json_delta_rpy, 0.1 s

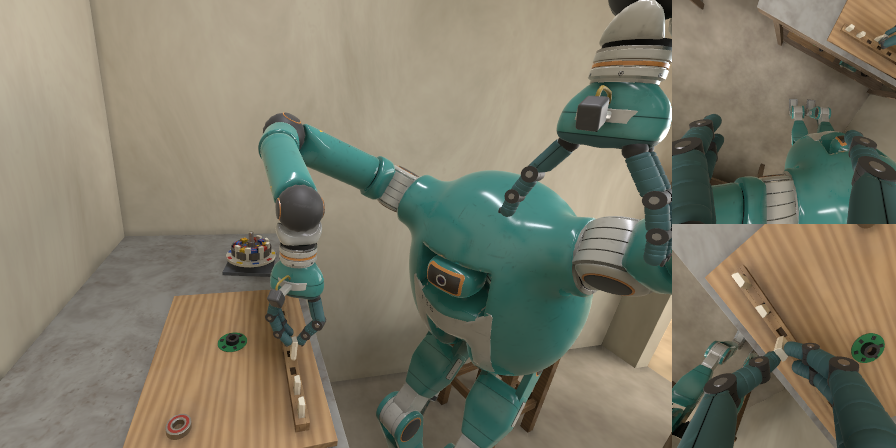R 479 -77 899, -1 0 -100, 60 -80 0, 7, tips 0 -12 146, 12 8 146, -12 16 147. L 301 219 1180, 0 0 -100, 0 -100 0, 126, tips 0 75 145, 12 -74 147, -12 -74 147. Base. Camera 736 333 1286, -59 -73 -34, -80 60 8

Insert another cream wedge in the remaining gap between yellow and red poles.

{"right": {"position": {"x": -4.1, "y": -18.6, "z": 20.4}, "rotation": {"roll": -0.4, "pitch": -0.2, "yaw": 3.5}, "grip": 0.04}}
